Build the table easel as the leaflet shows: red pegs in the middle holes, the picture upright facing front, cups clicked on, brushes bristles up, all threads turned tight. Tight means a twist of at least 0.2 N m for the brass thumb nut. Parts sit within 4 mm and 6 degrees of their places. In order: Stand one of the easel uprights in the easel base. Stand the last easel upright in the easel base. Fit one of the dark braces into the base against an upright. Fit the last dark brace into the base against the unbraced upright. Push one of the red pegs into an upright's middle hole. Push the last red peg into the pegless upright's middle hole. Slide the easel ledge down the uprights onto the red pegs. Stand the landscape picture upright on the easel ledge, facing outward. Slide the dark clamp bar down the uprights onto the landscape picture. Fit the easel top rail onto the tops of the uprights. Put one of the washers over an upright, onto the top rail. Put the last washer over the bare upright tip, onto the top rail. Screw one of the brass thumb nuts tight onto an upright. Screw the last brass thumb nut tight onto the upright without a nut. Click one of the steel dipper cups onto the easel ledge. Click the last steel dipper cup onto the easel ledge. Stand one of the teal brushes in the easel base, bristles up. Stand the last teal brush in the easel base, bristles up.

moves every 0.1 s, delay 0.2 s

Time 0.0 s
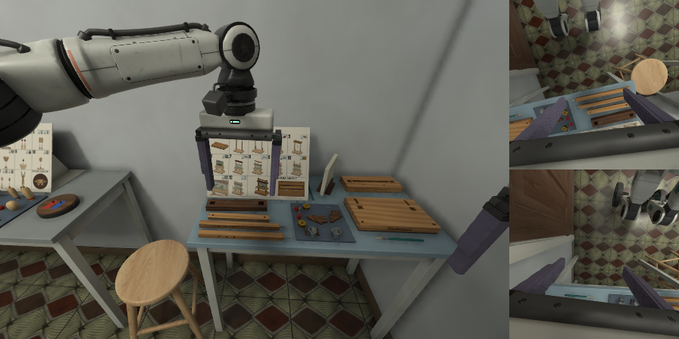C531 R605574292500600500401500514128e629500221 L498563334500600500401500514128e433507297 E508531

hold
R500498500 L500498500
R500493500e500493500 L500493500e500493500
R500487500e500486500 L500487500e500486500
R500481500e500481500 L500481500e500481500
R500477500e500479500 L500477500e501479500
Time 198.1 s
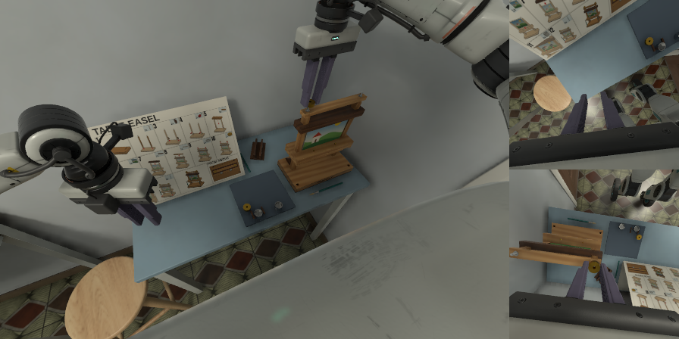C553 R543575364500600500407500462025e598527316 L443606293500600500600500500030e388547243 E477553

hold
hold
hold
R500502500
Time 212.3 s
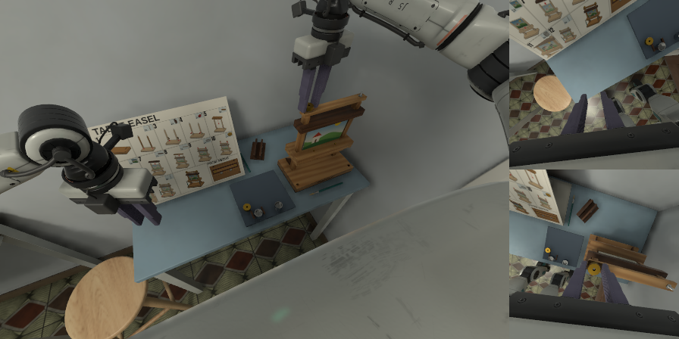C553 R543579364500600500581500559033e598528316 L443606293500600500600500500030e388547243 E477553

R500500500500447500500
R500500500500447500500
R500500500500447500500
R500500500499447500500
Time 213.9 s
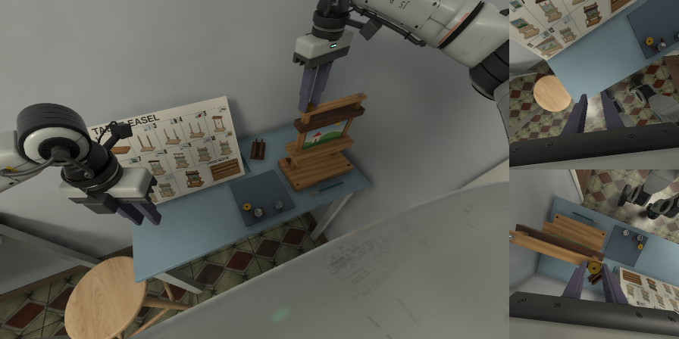C553 R543579364500600500417500444033e598528316 L443606293500600500600500500030e388547243 E477553

R500500500501500500467
hold
hold
hold
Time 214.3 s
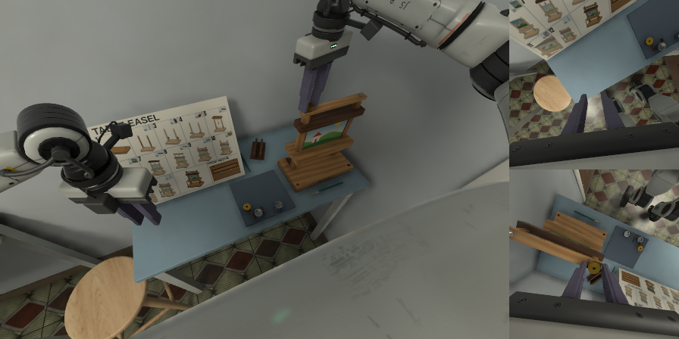C553 R543579364500600500420500440033e599528316 L443606293500600500600500500030e388547243 E477553

hold
hold
R500500500500512500500
R500500500499534500500
R500500500499549500500
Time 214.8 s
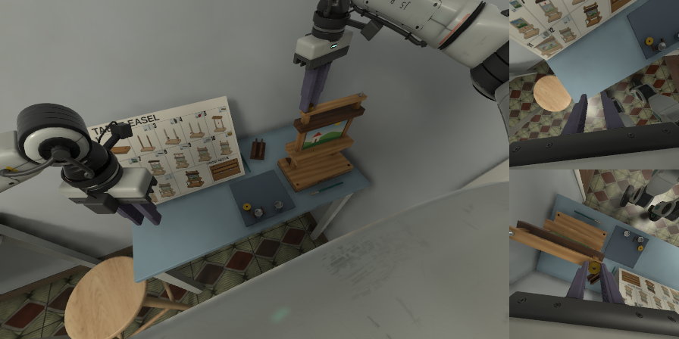C553 R543579364500600501420500441025e599528316 L443606293500600500600500500030e388547243 E477553

R500500500500553500500
R500500499500553500500
R500500500500553500500e500498500
R500500500500553500500
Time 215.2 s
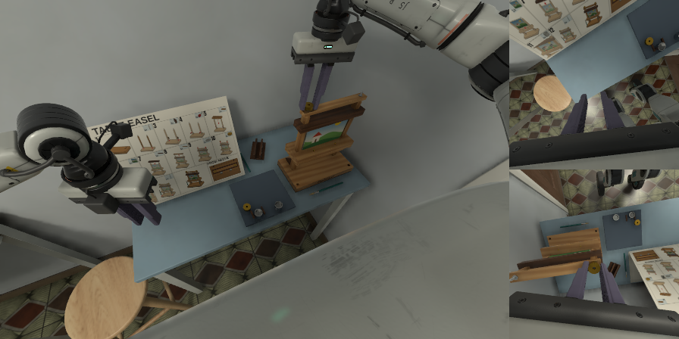C553 R543579364500600500400500502025e598528316 L443606293500600500600500500030e388547243 E477553

R499500500500554501500
R499500500500554501500
R499500500500553501500
R499500500500553501500
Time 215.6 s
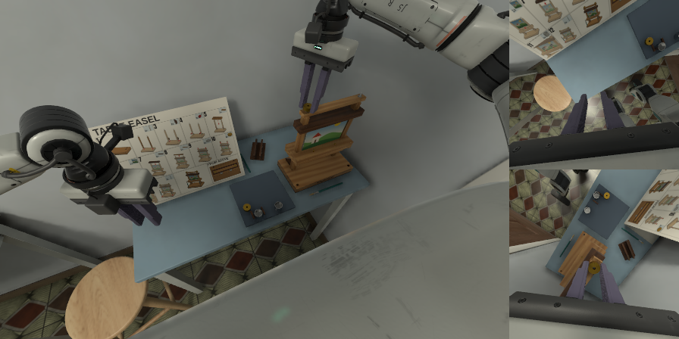C553 R543580364501600500433500575025e598529316 L443607293500600500600500500030e388547243 E477553

R500500500500553501500e503497498
R500500500500553500500
R500500500500554500500
R500500500501554500500
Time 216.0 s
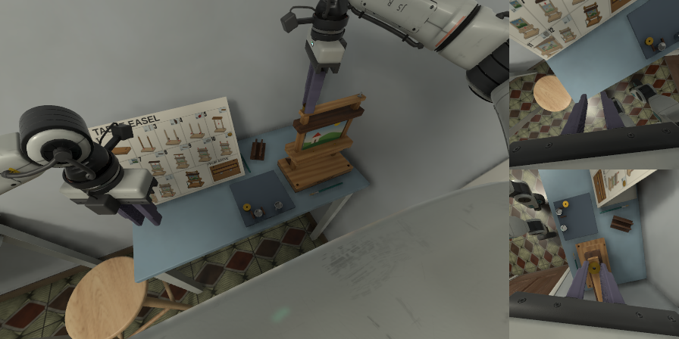C553 R543580364500600500509500600025e598528316 L443607293500600500600500500030e388547243 E477553

R500500500501553500500
R500500501500553500500
R500500501500553500500
R500500500501553500500
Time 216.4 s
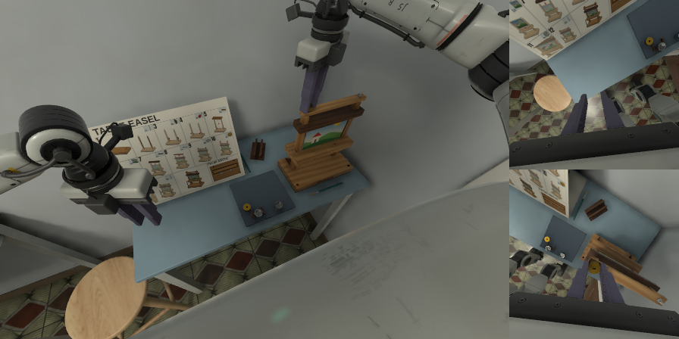C553 R543579364500600500579500561025e598528316 L443607293500600500600500500030e388547243 E477553

R500500500501553500500
R500500500501554500500e500497500
R500499500501554500500
R500499501501553500500
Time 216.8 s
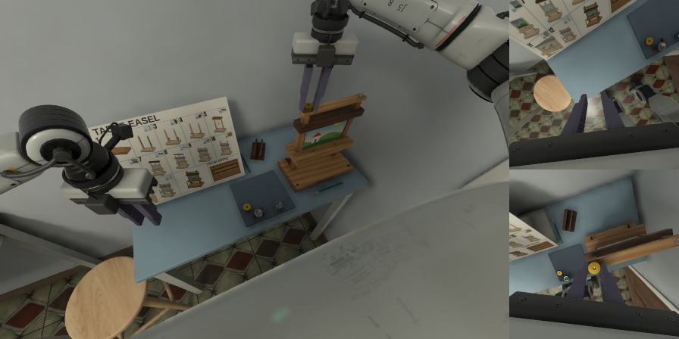C553 R543580364500600500599500484025e598529316 L443607293500600500600500500030e388547243 E477553

R500499501500553500500
R500499500500553500500
R500499500501553500500
R500499500501554500500
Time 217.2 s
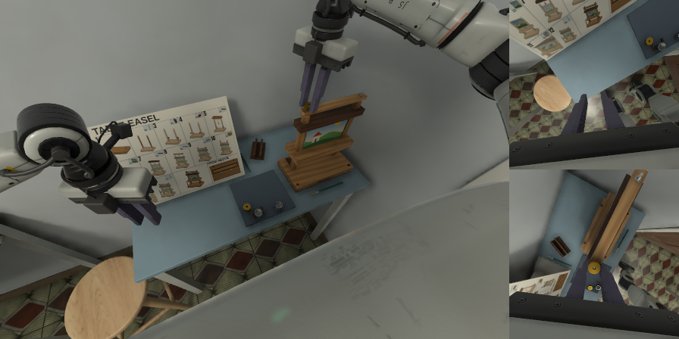C553 R543579364500600500555499416025e598528316 L443606293500600500600500500030e387547243 E477553

R500499500501554500500
R500499500500541500500e500496500
R500499501500519500500
hold
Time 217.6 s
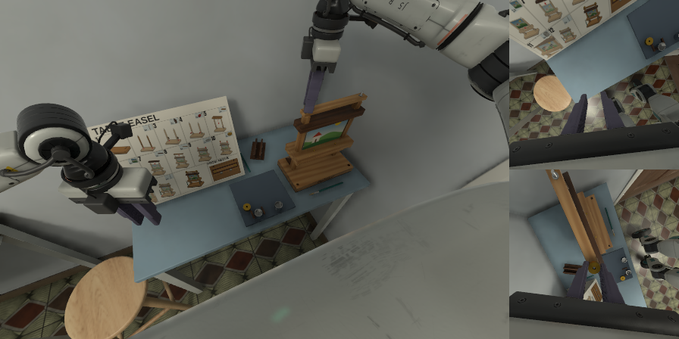C553 R543579364500600500476500403025e598528316 L443606293500600500600500500030e388547243 E477553

hold
R500499500501500500500
hold
R500499500
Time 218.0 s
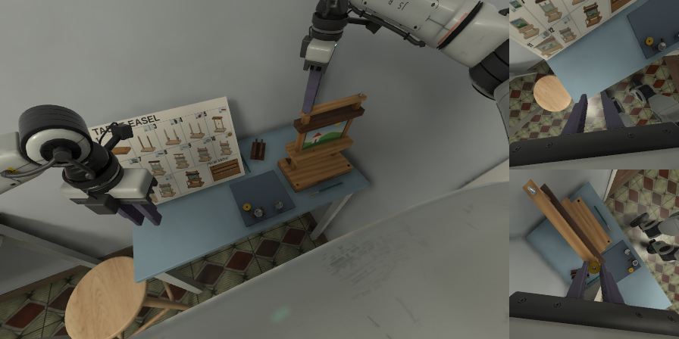C553 R543580364500600499460500408025e598528316 L443607293500600500600500500030e388547243 E477553

R500499500501500500510
R500499500501500500508
hold
hold
R500500500500500500500
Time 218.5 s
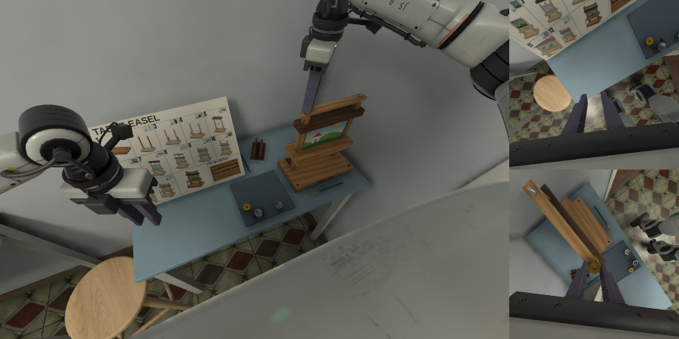C553 R543579364500600500460500408035e599528316 L443607293500600500600500500030e388547243 E477553

hold
R500501500500488500500
R500501500500466500500
R500500500500451500500
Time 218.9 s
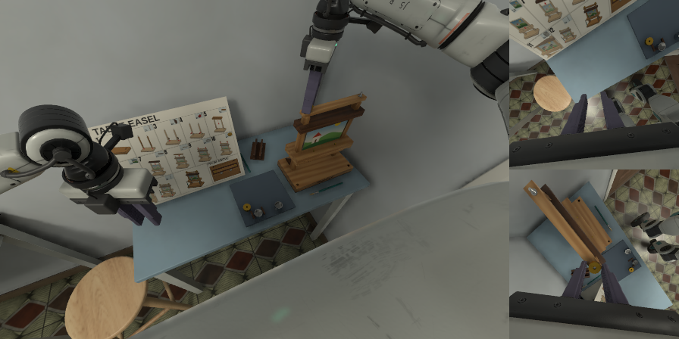C553 R543579364500600500462500407033e599528316 L443607293500600500600500500030e388547243 E477553

R500500500500447500500
R500500500500447500500
R500500500500447500500
R500500500500446500500
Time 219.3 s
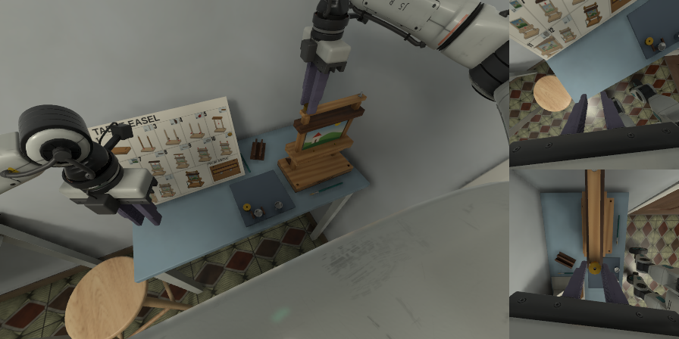C553 R543579364500600500524500403033e599528316 L443607293500600500600500500030e388547243 E477553

R500500500500446500500
R500500500500447500500
R500500500500447500500e501497499
R500500500500447500500
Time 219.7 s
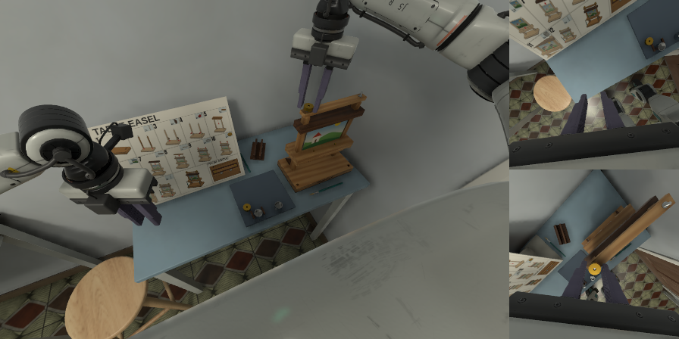C553 R543579364500600500592500461033e598529316 L443607293500600500600500500030e388547243 E477553

R500500500500447500500
R500500500500447500500
R500500500500447500500
R500500500500447500500
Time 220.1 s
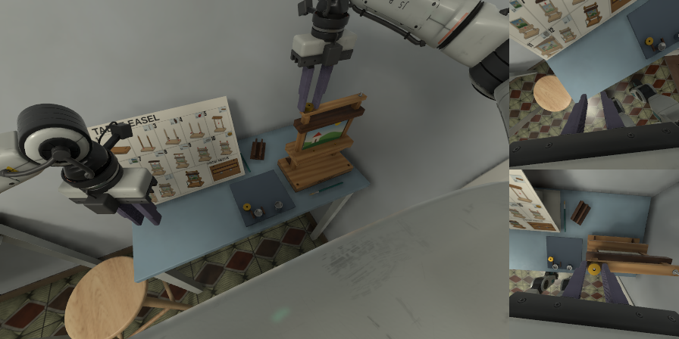C553 R543579364500600500595500531033e598528316 L443606293500600500600500500030e388547243 E477553

R500500500500447500500
R500500500500446500500
R500500500500446500500
R500500500500447500500e500497500
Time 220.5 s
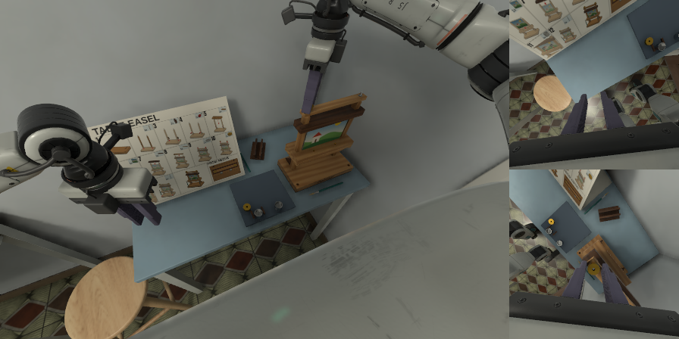C553 R543579364500600500542500591033e598528316 L443606293500600500600500500030e388547243 E477553

R500500500500447500500
R500500500500447500500
R500500500499447500500
R500500500499447500500
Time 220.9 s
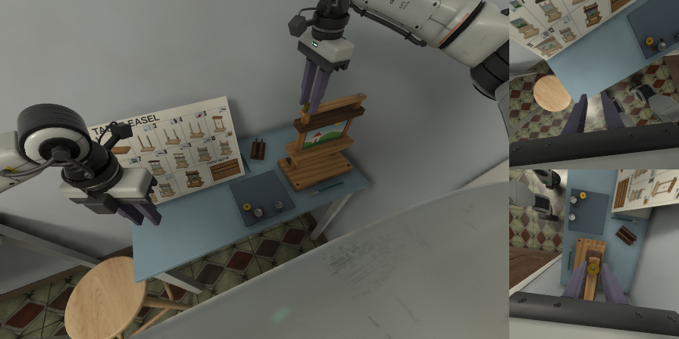C553 R543579364500600501452500588033e599528316 L443606293500600500600500500030e388547243 E477553

R500500500500447500500
R500500500500447500500
R500500500500447500500
R500500500500446500500
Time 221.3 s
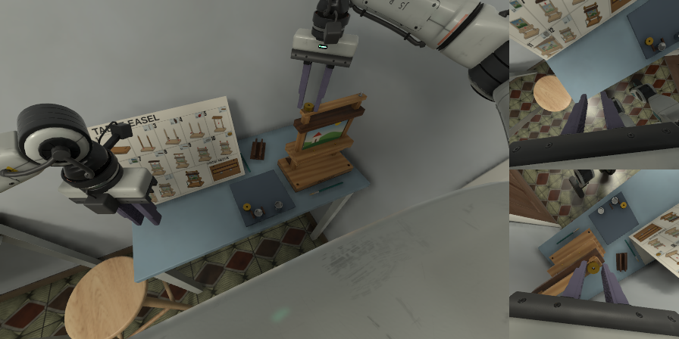C553 R543579364500600500403500525033e598528316 L443606293500600500600500500030e388547243 E477553

R500500500500446500500e500497500
R500500500500459500500
R500500500500481500500
hold
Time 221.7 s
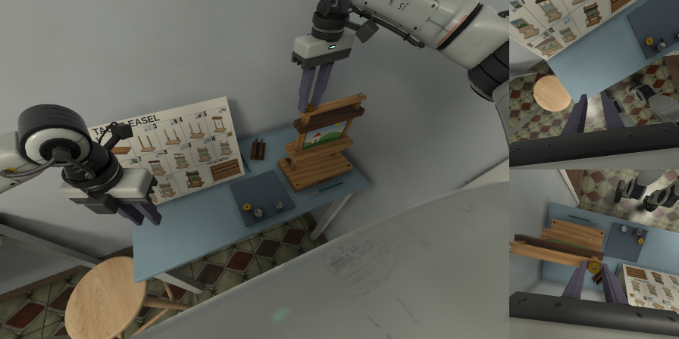C553 R543579364500600500415500448033e598529316 L443607293500600500600500500030e388547243 E477553

hold
R500500500501501500467
hold
R500500500500500500500
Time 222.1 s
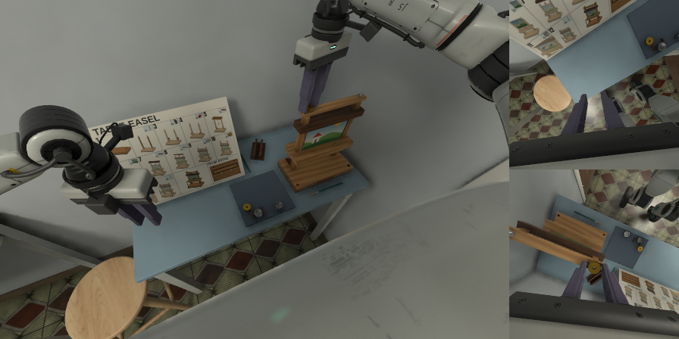C553 R543580364500600500420500440033e598528316 L443607293500600500600500500030e388547243 E477553

hold
hold
hold
R500500500500512500500
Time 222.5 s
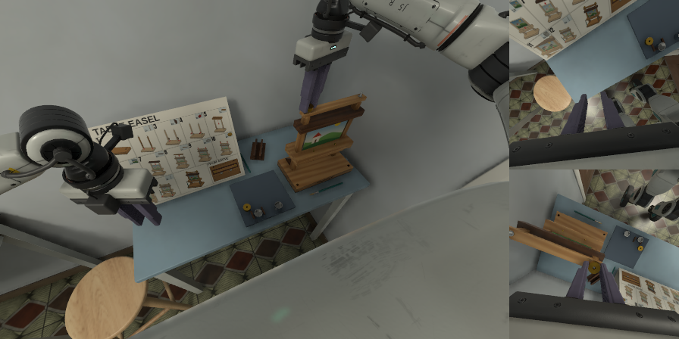C553 R543579364500600500420500441025e599528316 L443607293500600500600500500030e388547243 E477553

R500500500500534500500
R500500500500549500500
R500500500500553500500
R500500500500553500500
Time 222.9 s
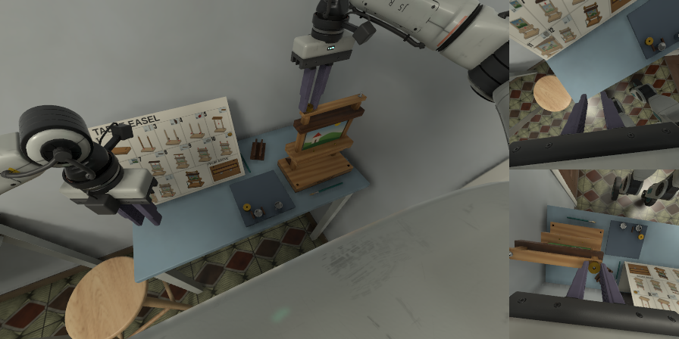C553 R543579364500600500404500471025e599529316 L443607293500600500600500500030e388547243 E477553

R500500500500553500500
R500500500500553501500e500497500
R500500500500553501500
R499500500500554501500
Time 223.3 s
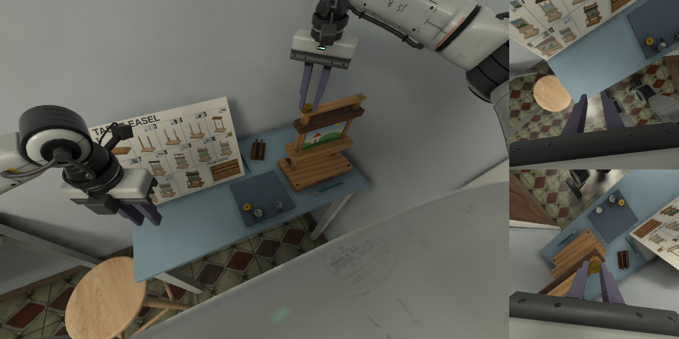C553 R543579364501600500414500550025e598529316 L443607293500600500600500500030e388547243 E477553

R499500500500554501500
R499500500500553501500
R500500500501553501500
R500500500501553500500
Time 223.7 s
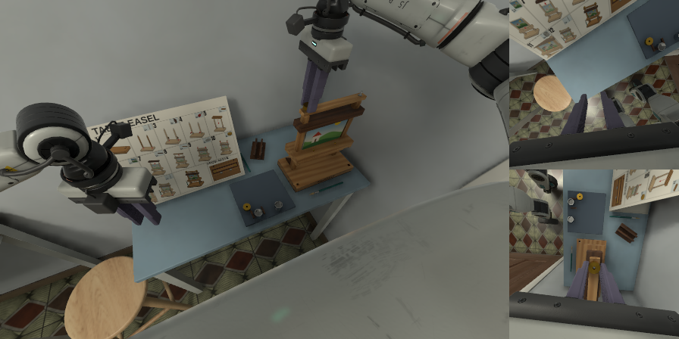C553 R543579364500600500479500598025e598528316 L443606293500600500600500500030e387547243 E477553

R500499501500553500500
R500499501500554500500e500498500
R500499500501554500500
R500499500501553500500
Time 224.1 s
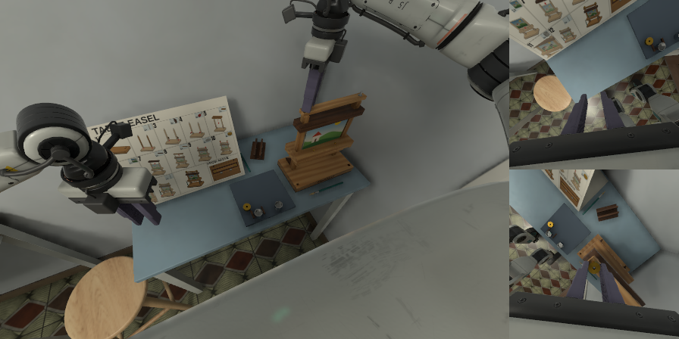C553 R543579364500600499557500582025e598528316 L443606293500600500600500500030e388547243 E477553

R500499500501553500500
R499499500501553500500
R500499500501553500500e500497500
R500499500500554500500
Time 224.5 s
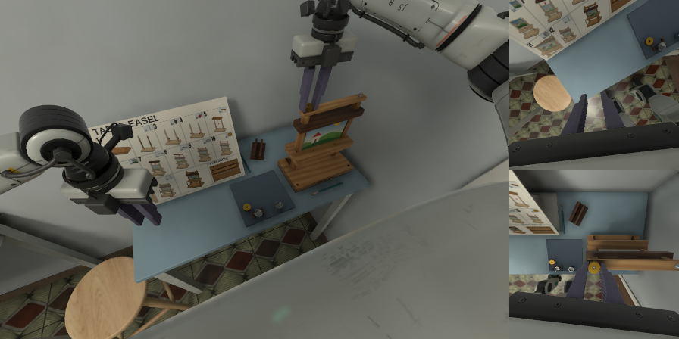C553 R543580364500600500599500514025e598529316 L443607293500600500600500500030e388547243 E477553

R500499501500554500500
R500499500500553500500
R500499500501553500500
R500499500501553500500
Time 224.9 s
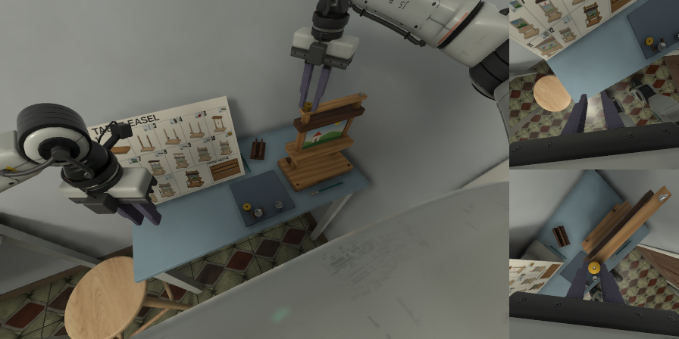C553 R543579364500600500578500437025e598528316 L443606293500600500600500500030e388547243 E477553

R500499500500553500500
R500499500500554500500e500497500
R500499500501554500500
R500499500501541500500
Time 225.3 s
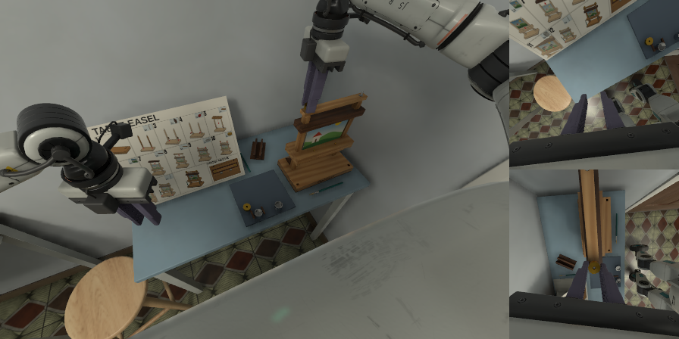C553 R543579364500600500507500400025e598528316 L443606293500600500600500500030e388547243 E477553

R500499501500519500500
hold
hold
hold
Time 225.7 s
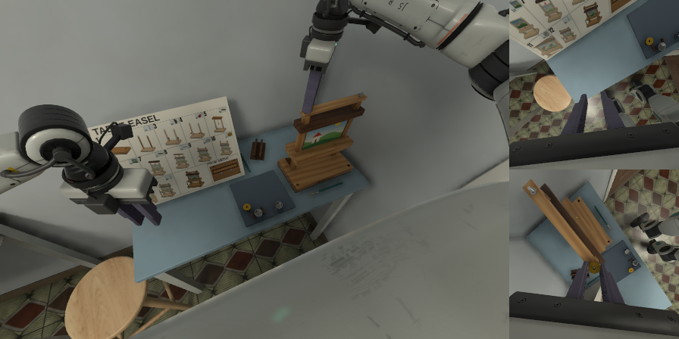C553 R543579364500600499460500408025e598528316 L443607293500600500600500500030e388547243 E477553

R500499500501500500510
R500499500501500500508
R500499500
hold
hold
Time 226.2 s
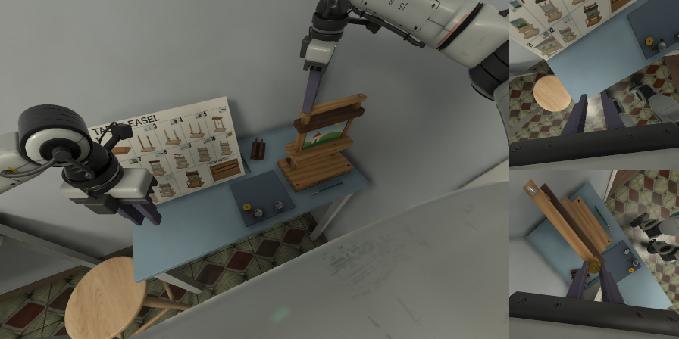C553 R543579364500600500460500408025e598528316 L443606293500600500600500500030e388547243 E477553

R500500500500500500500
R500500500500488500500
R500500500500466500500
R500501500500452500500
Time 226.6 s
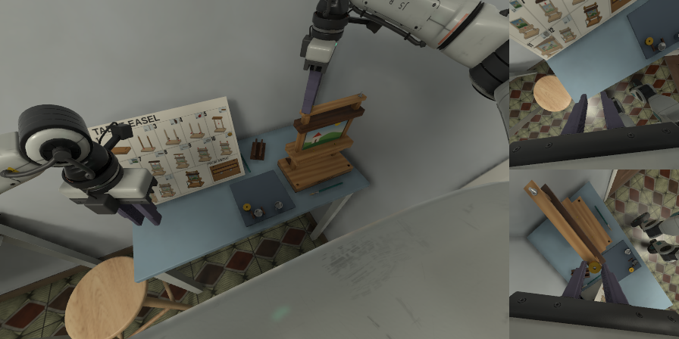C553 R543579364500600500462500407033e598528316 L443606293500600500600500500030e388547243 E477553

R500501500500448500500
R500500500500447500500
R500500499500447500500
R500500499500447500500e500497500
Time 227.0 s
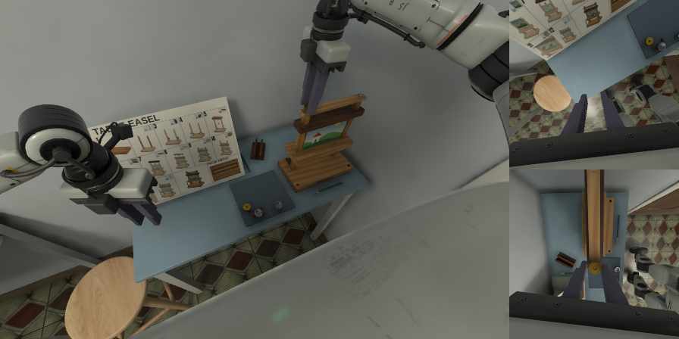C553 R543579364500600500533500406033e598528316 L443606293500600500600500500030e388547243 E477553

R500500500500447500500
R500500501500448500500
R500500500500448500500
R500500500500447500500
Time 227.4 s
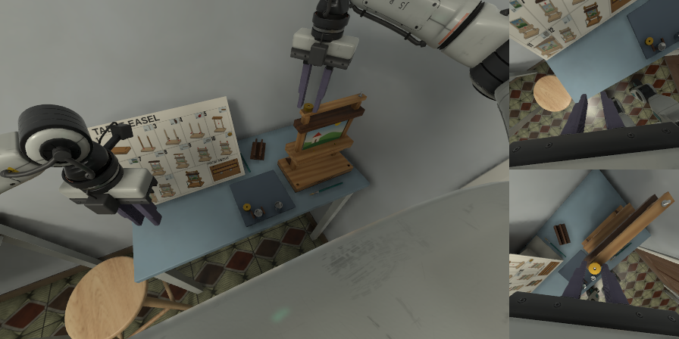C553 R543579364500600500591500459033e599528316 L443606293500600500600500500030e388547243 E477553

R500500500500447500500
R500500500500447500500
R500500500500447500500
R500500500500448500500
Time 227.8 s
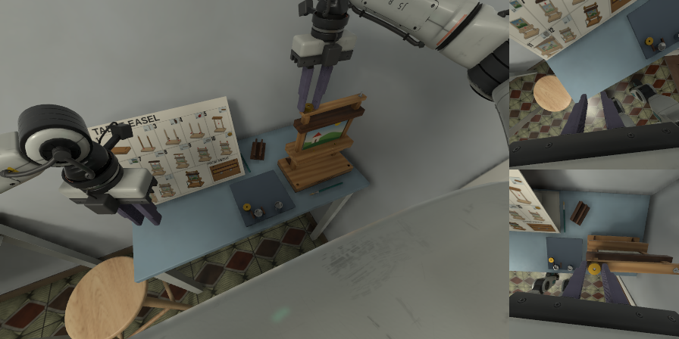C553 R543579364500600500592500539033e598528316 L443606293500600500600500500030e388547243 E477553

R500500500500448500500e500497500
R500500500500447500500
R500500500500447500500
R500500500500460500500
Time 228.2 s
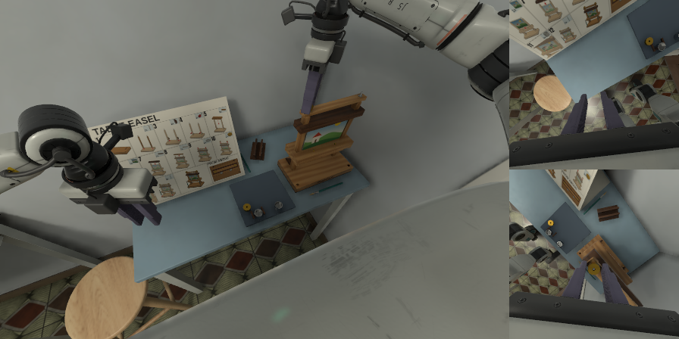C553 R543579364501600500535500594033e598528316 L443606293500600500600500500030e388547243 E477553

R500500500500481500500
hold
hold
R500500500500501500467
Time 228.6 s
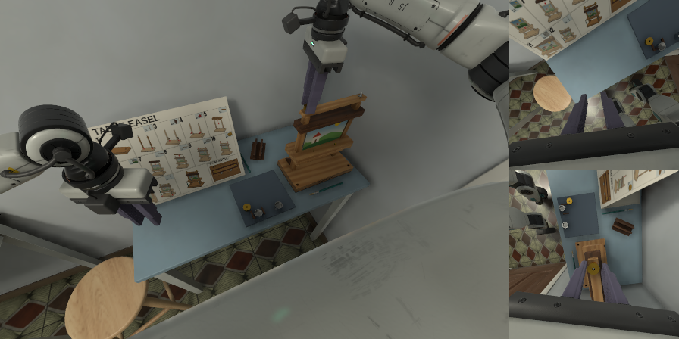C553 R543579364500600500488500599033e599528316 L443607293500600500600500500030e388547243 E477553

hold
hold
hold
hold
hold
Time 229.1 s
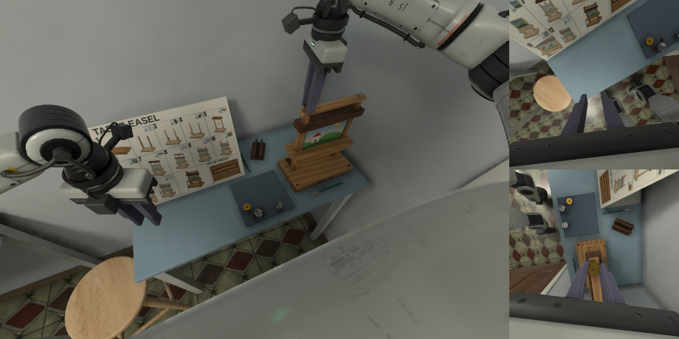C553 R543579364500600500489500599025e599528316 L443607293500600500600500500030e388547243 E477553

R500500500500511500500
R500500500500531500500
R500500500500544500500
R500500500500548501500
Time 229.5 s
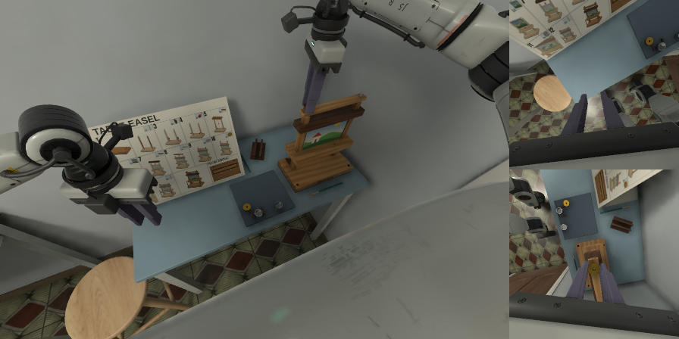C553 R543579364500600500496500600025e599528316 L443607293500600500600500500030e388547243 E477553

R500500500500548501500
R500500500500548500500e501497499
R499500500500549500500
R499500500500549501500
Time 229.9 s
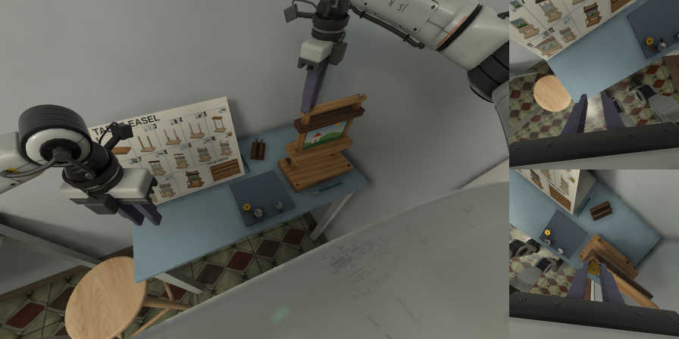C553 R543579364500600500569500572025e598529316 L443607293500600500600500500030e387547243 E477553

R500500500500549501500
R500500500500549501500
R500500500500548501500
R499500500500548501500
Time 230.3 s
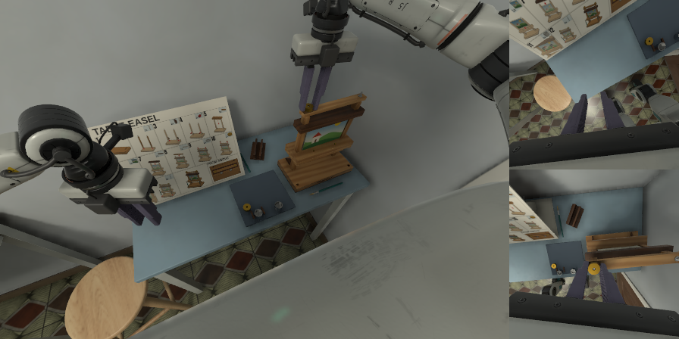C553 R543579364501600500600499505025e598528316 L443606293500600500600500500030e387547243 E477553

R499500500500549501500
R499500500500549500500
R499500500501549500500e500497500
R500500500501549500500
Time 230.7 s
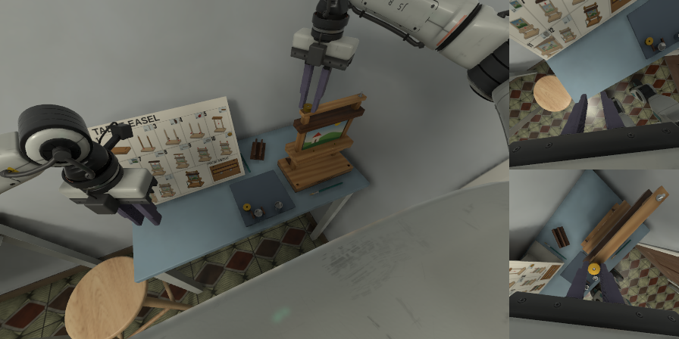C553 R543579364500600500577499436025e598529316 L443606293500600500600500500030e388547243 E477553

R500500501501538501500
R500500501500518501500
hold
R500499500500502500500
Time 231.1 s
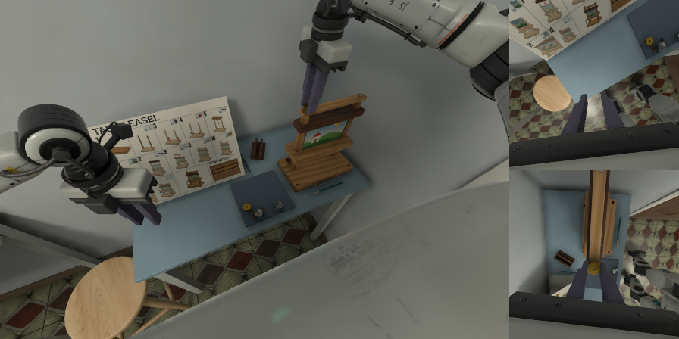C553 R543579364500600500527500404025e599528316 L443606293500600500600500500030e387547243 E477553

hold
hold
R500499500500502500511
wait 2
R500500500
hold
